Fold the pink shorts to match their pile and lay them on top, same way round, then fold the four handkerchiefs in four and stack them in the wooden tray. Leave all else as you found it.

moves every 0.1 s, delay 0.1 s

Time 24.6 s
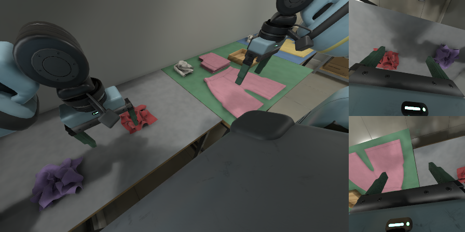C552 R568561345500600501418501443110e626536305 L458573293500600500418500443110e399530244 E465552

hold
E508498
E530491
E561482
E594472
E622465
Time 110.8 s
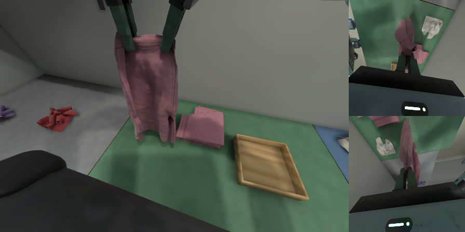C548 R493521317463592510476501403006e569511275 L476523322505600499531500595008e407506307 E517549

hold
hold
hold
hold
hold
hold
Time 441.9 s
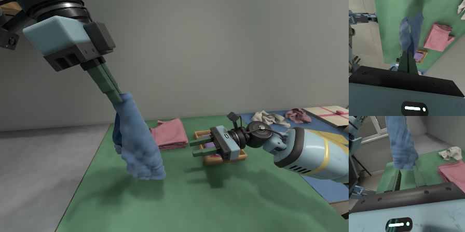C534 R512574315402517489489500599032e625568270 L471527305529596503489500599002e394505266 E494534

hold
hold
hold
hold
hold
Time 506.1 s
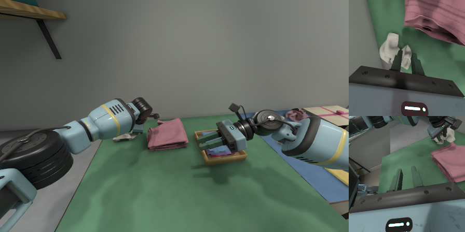C534 R518574319406534494497510599024e626563270 L447609374466588534510539408024e425553289 E494534

R491499493506495508500 L498500500
R494499495504496506500
R497499498502498504500
L500500500
hold
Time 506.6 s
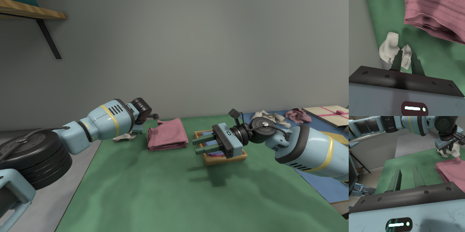C534 R514574316403522489489500599030e625569270 L446609374466588534510539408024e424553289 E494534

hold
L499503501
L498506503
L497509505
L496511506
L496513506
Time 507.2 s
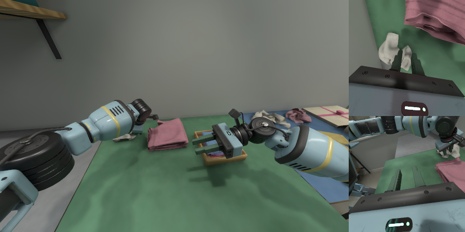C534 R514574316403521489489500599030e625569270 L445611375466588534510539408024e426555289 E494534

L496512506
L496512506
L496512506
L497510504
L498506503
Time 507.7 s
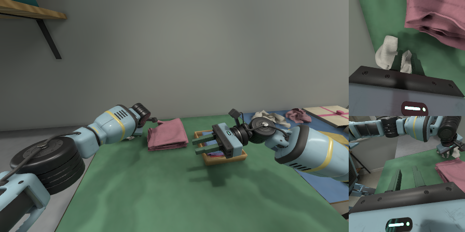C534 R514574316403521489489500599030e625569270 L443618378466588533510539408024e431559289 E494534

hold
L500501501
hold
hold
L500500500500500500489
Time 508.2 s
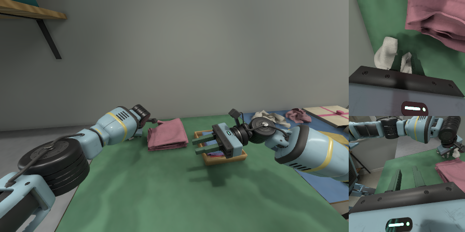C534 R514574316403521489489500599030e625569270 L442620379466588534510539408024e433559289 E494534

hold
hold
hold
L500500500500500500487
hold
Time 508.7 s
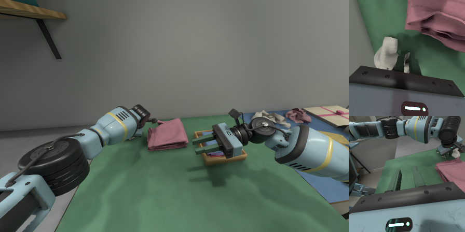C534 R514574316403521489489500599030e625569270 L442620379466588534510539408013e433559289 E494534

hold
hold
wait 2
L499493496
L498486493
L496479491500501499500e473486499
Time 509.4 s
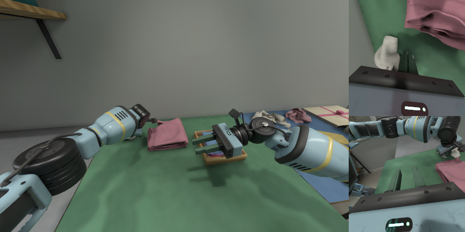C534 R514574316403521489489500599030e624569270 L442618378466588534510539408002e431559289 E494534

L495475490500502498500e470483497
L491471489500504496500
L488470489499505495500
L487471489499505494500
L488470489500506494500
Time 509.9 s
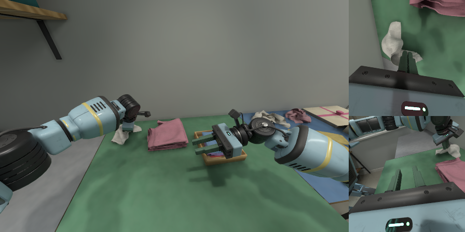C534 R514574317403521489489500599030e625569270 L438604373474590536506538408002e414552287 E494534

L489470488499506496500
L491469487499505497500e477484490
L493469486499504497500e480483491
L493468486499505497500
L494468485499505498500
